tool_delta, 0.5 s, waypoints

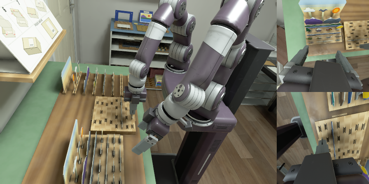R 48 576 655, 0 100 1, -100 0 -9, 2. L 69 471 408, -45 89 8, 17 0 98, 94. Base. Camera 675, 8 58 81, 99 -13 0

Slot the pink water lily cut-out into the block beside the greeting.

R534495520500501500499 L500500500500500500500 B500500500
